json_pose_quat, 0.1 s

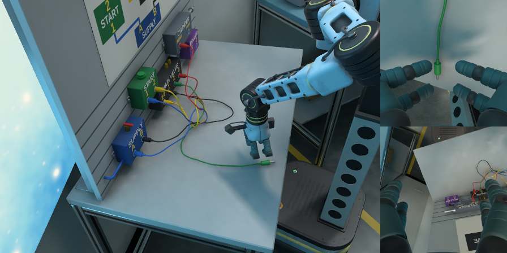R 278 -59 610, 0 0 -100, 0 100 0, 112, tips 19 -66 131, 19 66 131, -19 66 131, -19 -66 131. L 156 425 56, -4 -4 -100, 63 -78 0, 26, tips 19 21 109, 19 -21 109, -19 -21 109, -19 21 109. Base. Camera -96 1108 835, 43 -59 -68, -85 -53 -7
{"right": {"position": [0.278, -0.059, 0.610], "rotation": [0.001, 0.000, -1.000, 0.001], "gripper": 0.112, "thumb": [0.019, -0.066, 0.131], "index": [0.019, 0.066, 0.131], "middle": [-0.019, 0.066, 0.131], "ring": [-0.019, -0.066, 0.131]}, "left": {"position": [0.156, 0.425, 0.056], "rotation": [0.011, 0.943, 0.333, -0.027], "gripper": 0.026, "thumb": [0.019, 0.021, 0.109], "index": [0.019, -0.021, 0.109], "middle": [-0.019, -0.021, 0.109], "ring": [-0.019, 0.021, 0.109]}, "base": [0.000, 0.000, 0.000]}

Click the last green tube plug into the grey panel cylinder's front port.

{"left": {"position": [0.148, 0.430, 0.044], "rotation": [0.006, 0.938, 0.346, -0.028], "thumb": [0.019, 0.022, 0.109]}}
